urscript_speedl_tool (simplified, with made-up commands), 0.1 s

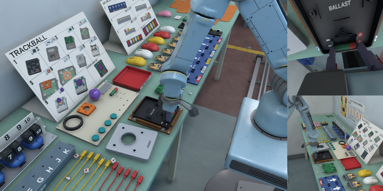R 96 642 631, -1 100 1, 45 -1 90, 52. Camera 680, 0 65 76, 100 0 0

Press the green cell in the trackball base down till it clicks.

speedl(in_tool([0.005, -0.014, -0.001, 0.00, 0.00, 0.00]), a=5)
rq_move(32)
